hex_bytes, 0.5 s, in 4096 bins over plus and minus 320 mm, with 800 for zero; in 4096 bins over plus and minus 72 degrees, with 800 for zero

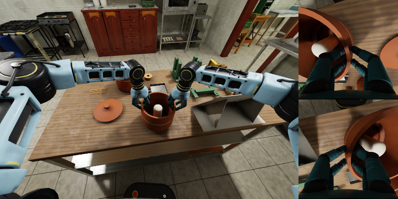R 139 465 368, -10 99 0, -99 -10 5, 1, tips 19 -9 130, 19 8 131, -19 8 131, -19 -9 130. L -38 465 377, 10 99 -1, -99 10 5, 2, tips 19 12 130, 19 -6 130, -19 -6 131, -19 13 131. Base. Camera 611, 0 75 67, 100 0 0

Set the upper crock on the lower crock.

7F981B6F0800800800FFF8028008078008008008008008008007FC8077F97E26EE800800800FFF8017D97DF80083C7BE8008367BE8007C87C3800800800
